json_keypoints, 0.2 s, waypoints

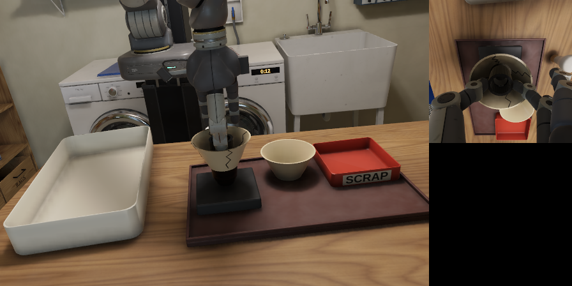R 621 326 152, 0 0 -100, -99 -15 0, 43, tips 0 -35 176, 30 99 175, 0 32 178, -30 99 175. Camera 1251 457 440, -88 -21 -42, -17 98 -11
{"arm": {"points": [620.5, 325.4, 272.3, 651.8, 330.5, 152.4, 589.5, 320.7, 152.3], "thumb": [0.0, -34.6, 176.0], "index": [30.3, 99.1, 175.0], "middle": [0.0, 31.8, 178.4], "ring": [-30.3, 99.2, 174.9]}}

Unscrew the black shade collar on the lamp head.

{"arm": {"points": [620.8, 325.4, 272.9, 654.8, 331.4, 153.0, 587.0, 319.7, 152.9], "thumb": [0.0, -38.1, 176.1], "index": [30.3, 99.0, 175.1], "middle": [0.0, 35.2, 178.5], "ring": [-30.3, 99.0, 175.0]}}
